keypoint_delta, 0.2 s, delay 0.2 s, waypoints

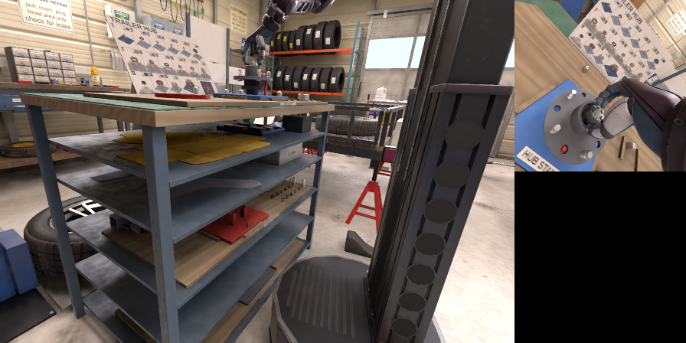R -19 -107 927, 0 100 0, -89 0 46, 40, tips 13 13 104, 19 66 105, 5 66 105, -8 33 54, -18 33 50. Base. Camera 891, 2 30 95, 100 -5 0

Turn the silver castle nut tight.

R500500500504501510496500492t500499500i500500500m500501500r500501502l500500500 B500500500
